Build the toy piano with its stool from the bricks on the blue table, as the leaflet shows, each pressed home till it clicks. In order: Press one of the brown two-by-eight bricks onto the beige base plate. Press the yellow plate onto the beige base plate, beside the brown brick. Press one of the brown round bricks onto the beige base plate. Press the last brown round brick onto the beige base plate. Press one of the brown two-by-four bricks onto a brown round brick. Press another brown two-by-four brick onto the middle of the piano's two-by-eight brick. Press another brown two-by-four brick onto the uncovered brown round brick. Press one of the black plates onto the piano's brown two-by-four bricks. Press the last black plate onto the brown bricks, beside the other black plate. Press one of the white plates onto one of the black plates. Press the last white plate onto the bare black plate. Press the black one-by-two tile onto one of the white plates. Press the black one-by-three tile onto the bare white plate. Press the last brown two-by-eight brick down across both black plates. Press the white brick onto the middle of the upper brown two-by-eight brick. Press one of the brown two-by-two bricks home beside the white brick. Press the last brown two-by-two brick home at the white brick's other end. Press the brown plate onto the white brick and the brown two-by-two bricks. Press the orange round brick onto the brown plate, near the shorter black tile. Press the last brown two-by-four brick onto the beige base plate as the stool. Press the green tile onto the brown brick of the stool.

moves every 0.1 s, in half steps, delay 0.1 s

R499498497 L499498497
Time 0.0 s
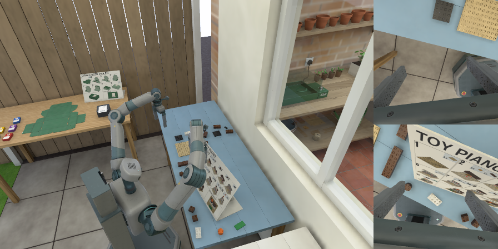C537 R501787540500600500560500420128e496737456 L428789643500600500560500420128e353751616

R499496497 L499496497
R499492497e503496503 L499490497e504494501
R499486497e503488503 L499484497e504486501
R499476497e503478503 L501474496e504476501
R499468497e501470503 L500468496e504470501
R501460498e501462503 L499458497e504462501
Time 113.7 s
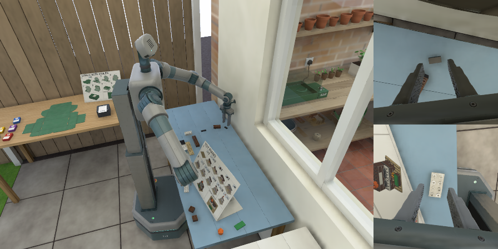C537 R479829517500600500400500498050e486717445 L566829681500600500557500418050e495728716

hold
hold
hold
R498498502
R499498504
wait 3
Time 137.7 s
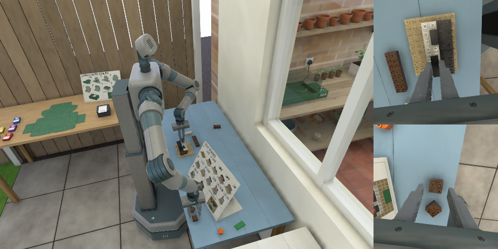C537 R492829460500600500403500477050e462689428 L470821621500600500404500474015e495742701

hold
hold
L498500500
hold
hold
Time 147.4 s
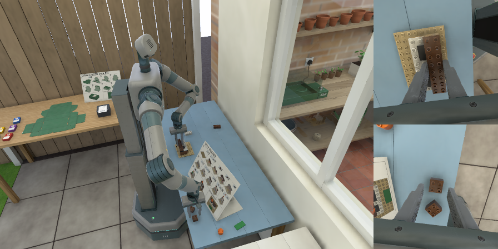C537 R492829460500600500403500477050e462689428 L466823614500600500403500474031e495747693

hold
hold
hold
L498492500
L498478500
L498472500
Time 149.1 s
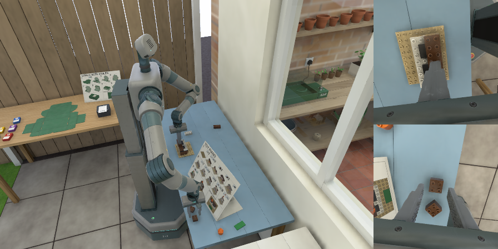C537 R492829460500600500403500477050e461689428 L466820614500600500404500474000e495747693

L498536500e496506499
L498540500
L498540500
hold
hold
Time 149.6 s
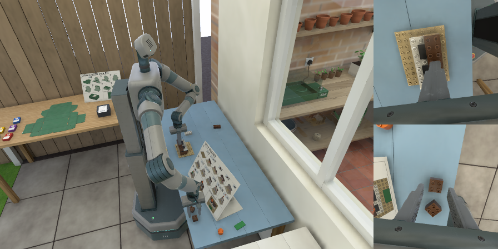C537 R492829460500600500403500477050e462689428 L466822614500600500404500474000e495747693

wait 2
L500502508
L504472520500500500540
L515462556500502500540
L527464595498502500540e495428601
L534488632500502500540e476408637
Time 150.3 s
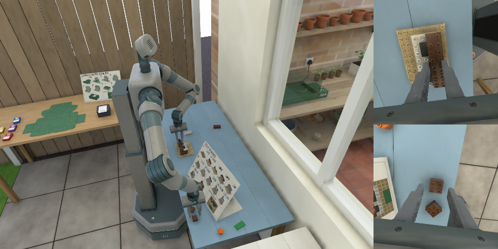C537 R492829460500600500403500477050e461689428 L467819617500600500403500474039e496745696

L542508649500500500532e456400649
L545522656500500500500e439396647
L547530654e432398632
L543536644e432410609
L537540627e439430583
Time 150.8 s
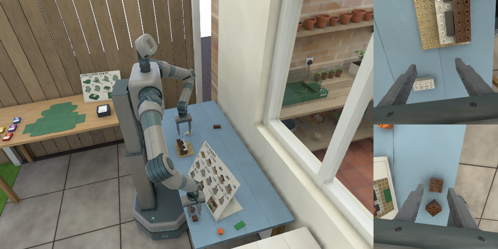C537 R492829460500600500403500477050e461689428 L477821650500600500403500475082e484721730

L527542595500502498500e455458552
L516538560
L506526529
hold
hold
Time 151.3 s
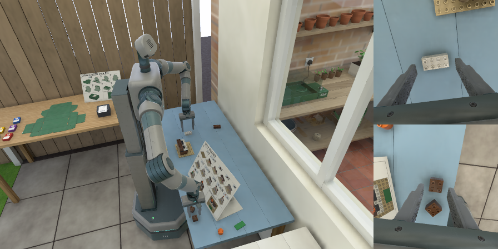C537 R492829460500600500403500477050e461689428 L481828665500600500403500476082e478715737

hold
L498520500500498500500
L498538502
L498550502
L498546500
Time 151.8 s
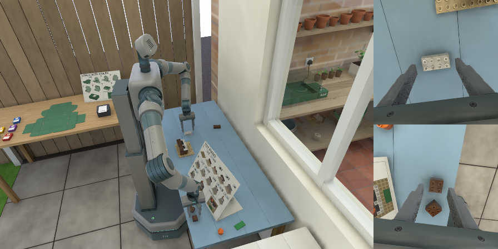C537 R492829460500600500403500477050e461689428 L481831666500600500403500475082e477717736

L498532500
L498518500500500500460
L498508502500500500460
L498502500500500500460
L498502500500500500490
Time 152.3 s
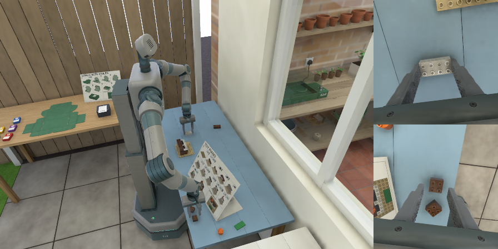C537 R492829460500600500403500477050e461689428 L482838666500600500403500475063e478721735

L498500500500500500490
L495484497500506500490
L493464485500516500500
L483442456500540500500
L475432425500564500500e548504466
L468434402500586500500e570518441
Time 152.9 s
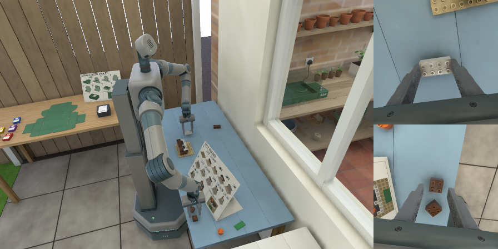C537 R492829460500600500403500477050e461689428 L481833663500600500401500483063e479719734

L465442397500594500500e571532427
L467450396500598500500e575536416
L468456398500598500500
L468460398500598500500e577536393
L466462399500598500500e576534381
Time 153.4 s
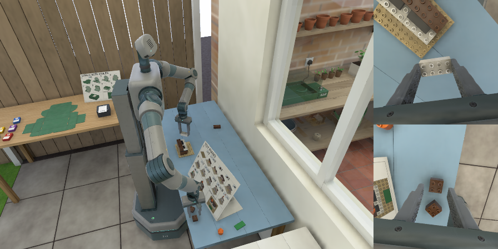C537 R492829460500600500403500477050e461689428 L474821642500600500412500548063e494725719

L463466397500592500500
L466472399500584500500
L470486408500568500500
L475500423500554502500
L482514453500534502500
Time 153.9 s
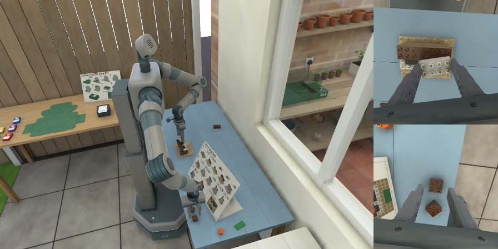C537 R492829460500600500403500477050e461689428 L467815618500600500464500593063e512732687

L489522478
L495518495
hold
L498502502498500498500
hold
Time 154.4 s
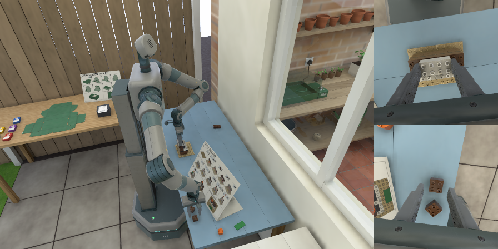C537 R492829460500600500403500477050e461689428 L465818614499600500474499597063e512733682

hold
hold
L498502502
L498504502
L498506502500500498500e493508504
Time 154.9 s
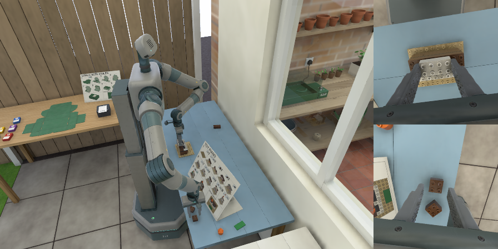C537 R492829460500600500403500477050e461689428 L466818614500600500474500597063e512734683

L496506503e485514509
L496508503e480520514
L498508502e479520516
L500508502e484514511
L498510502e489508508
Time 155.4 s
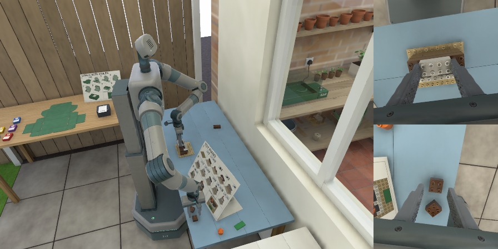C537 R492829460500600500403500477050e461689428 L465819614501600500474500597063e509736684

L500508502e495502505
L500506502
L500504502
hold
hold
L500500502
L500496502500500500500
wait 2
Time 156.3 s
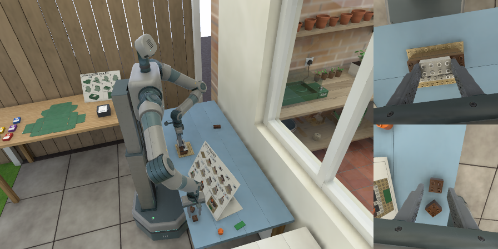C537 R492829460500600500403500477050e461689428 L465819614501600500474500597063e508737685

L498502502
L498506502
L498508502
L498508502
L498506502
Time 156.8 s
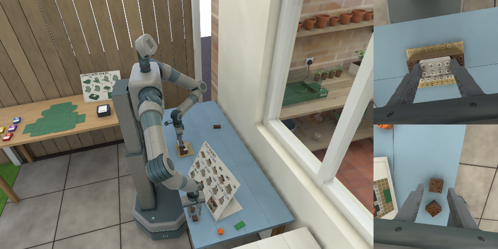C537 R492829460500600500403500477050e461689428 L466819614500600500474500597063e508737685

L498502502
hold
hold
L498502502500500500511
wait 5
L498496500
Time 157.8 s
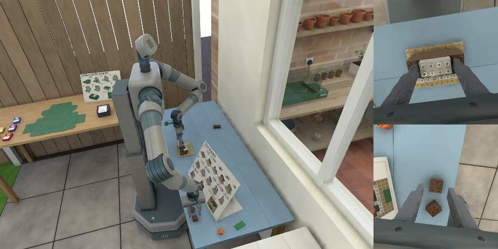C537 R492829460500600500403500477050e461689428 L466820614500600500474500597074e508737685

L498480500
L498466500
L498468500
hold
hold
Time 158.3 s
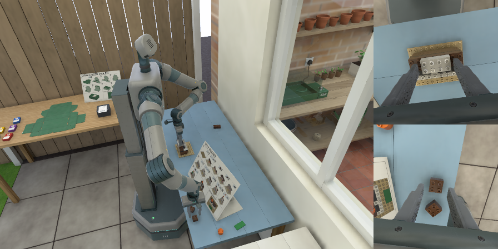C537 R492829460500600500403500477050e461689428 L466816614500600500474500597074e510736685

L498498502
L498498502500500500460
L498498502500500500460
L498500502500500500460
L498500502500500500467
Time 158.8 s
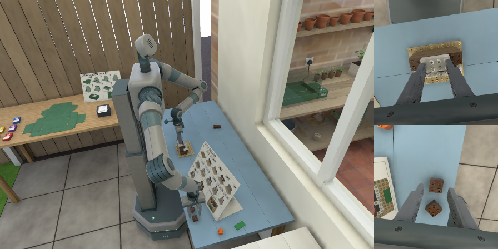C537 R492829460500600500403500477050e461689428 L466815614500600500474500597034e510735685

hold
hold
L498500500
L498508500
L498516500
L496524503
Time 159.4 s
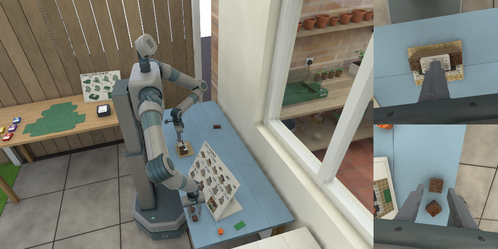C537 R492829460500600500403500477050e461689428 L466815614500600500474500597000e510736685

L496528503
L496530503
hold
hold
hold
hold
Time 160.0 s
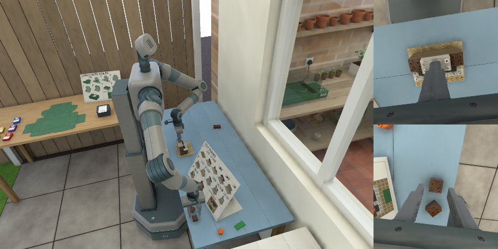C537 R492829460500600500403500477050e462689428 L466817614500600500475500597000e509736685

R498516500 L496512503
R498536500 L496502503
R498548500 L496500503
R498542500
R498528502
R496516501500502500460
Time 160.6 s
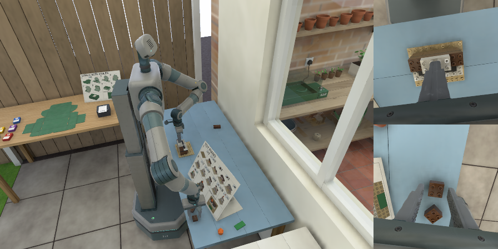C537 R492836460500600500403500477050e465694429 L466817614500600500475500597000e509736685

R498506500500500500460
R498502500500500500460
hold
R498496502 L498496502
R497478507 L503482504
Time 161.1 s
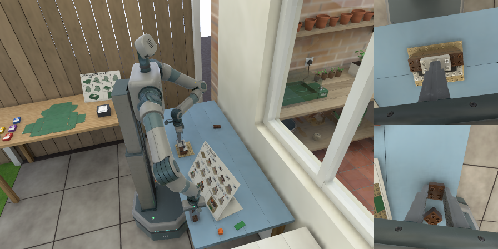C537 R492838460500600500403500477030e467695430 L466817614500600500474500597000e509736685

R497458517 L513464506500500500540
R490436551 L545450513500500500540
R482426593e497480496 L580446525500500500540
R477432631e515502505 L615450534500500500519
R475444652e538524515 L632460541
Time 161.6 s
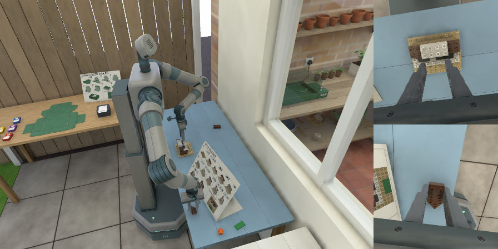C537 R490828470500600500403500477030e463691429 L474809617500600501474499597050e513729688

R473460660e558548527 L643468543
R471468665500498500500 L641476542
R471472665 L626486538
R470474667 L606498532
R472474667e602602584 L574512522
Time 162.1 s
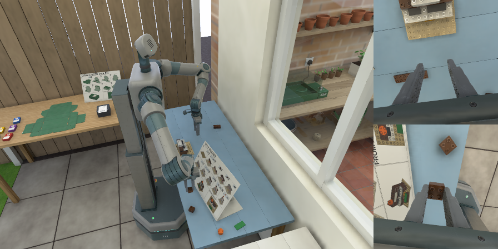C537 R485820503500600500403500476030e475701434 L503804625500600501475499597050e517707702

R470474667e606608603 L544518514
R470474667e606612622 L518516509
R470474667500498500500e599614639
R470476667e592612655
R470476667e581608672
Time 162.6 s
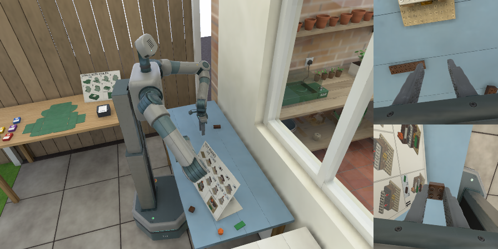C537 R480815539500600500403500476030e497724456 L511806627500600501475499597050e517704704

R469474665500498500500e569598682
R471474665e556586689 L498500500498500500500
R471474665e542574691
R471478665e532558693
R472482658e538528692
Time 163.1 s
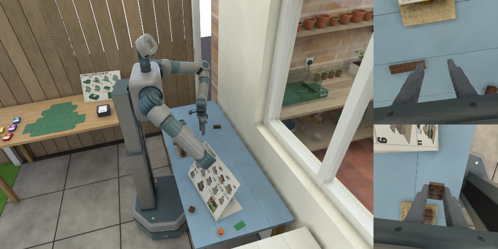C537 R474810574500600499403500475030e511745495 L511806628500600500475500597050e517704705

R474490646502498500500e530512673
R479502620e515506636 L498498498
R484514593
R489524555
R493528526
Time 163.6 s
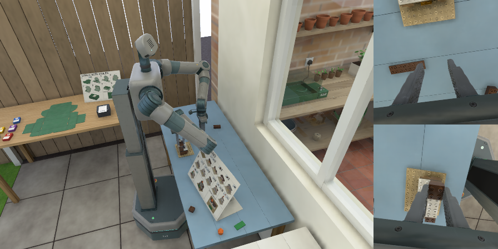C537 R469810602500600499403499474030e514750531 L511806628500600500475500597050e517704705

R497520507
R498510500
hold
hold
hold
hold
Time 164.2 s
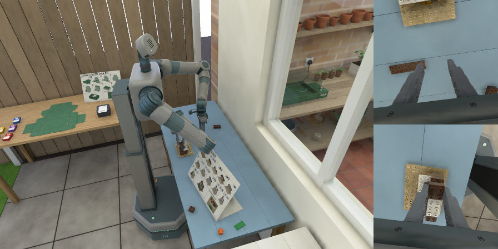C537 R469813603500600500403500474030e513751531 L511806628500600500475500597050e517704705

hold
R497500496 L497498496
R497500495
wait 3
R497506496500502500500
R497514496
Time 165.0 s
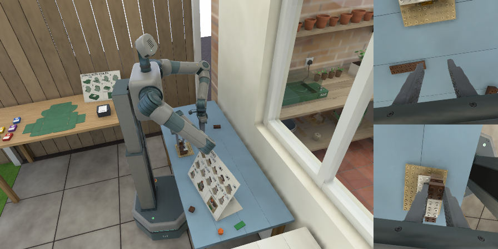C537 R469813603500600500403500474030e513751531 L511806627500600500475500597050e517704704

R497522496
R498524498
R496522501
R496520503
R498516502
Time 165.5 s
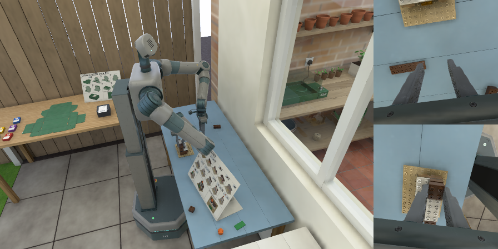C537 R468818602500600500403500475030e511753530 L511806627500600500475500597050e517704704

R498516500
R500518498
R497520496
R499520496
hold
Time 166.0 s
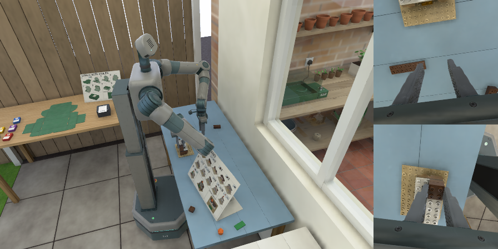C537 R468820603500600500403500475030e511754530 L511806627500600500475500597050e517704704

R499510496 L500498498
R499504496
R499502496
hold
hold
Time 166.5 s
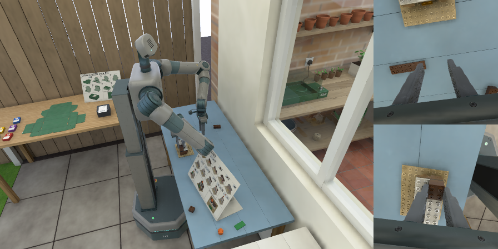C537 R468820603500600500403500475030e511754530 L511806627500600500475500597050e517704704

R498502498500500500511
hold
R498502498
hold
R498496498
R498480498
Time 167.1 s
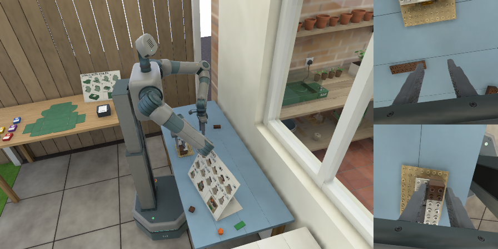C537 R468821603500600500403500475041e511754530 L511806627500600500475500597050e517704704

R498460492
R504446467500504500500
R509446433500510500508
R516464393500516500500
R518484364498520500500
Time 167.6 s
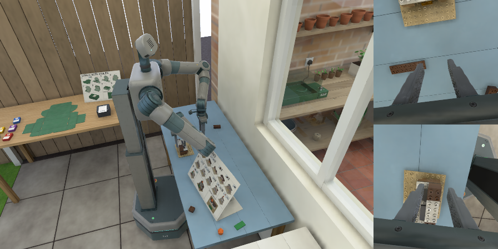C537 R470812594500600501402500479049e513751521 L511806628500600499475500597050e517704704

R520502345498522498500
R522510341498524498500
R522514341500526500500e463442312
R522516343500528500500e451430314
R522516343500530500500e440416318
